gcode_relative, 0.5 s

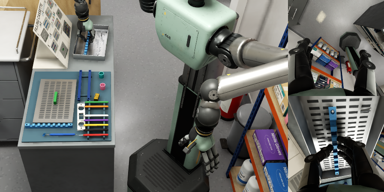R 106 -696 38, -9 7 -99, -73 67 12, 8, tips 0 -16 144, 23 11 147, 0 10 146, -23 10 146. L 422 397 351, 0 0 -100, 0 -100 0, 126, tips 0 76 145, 23 -74 147, 0 -74 147, -23 -74 147. Base. Camera 1143 795 1487, -50 -47 -73, -74 67 6

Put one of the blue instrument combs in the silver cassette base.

T1 G91 G1 X-0.2 Y-0.3 Z-6.2 A0.0 B0.0 C0.0 S9.3
T1 M100 (thumb) 0.0 -23.0 10.2
T1 M100 (index) 0.0 13.2 5.0
T1 M100 (middle) 0.0 13.0 5.0
T1 M100 (ring) 0.0 14.8 5.9
T2 G91 G1 X0.0 Y0.4 Z-0.1
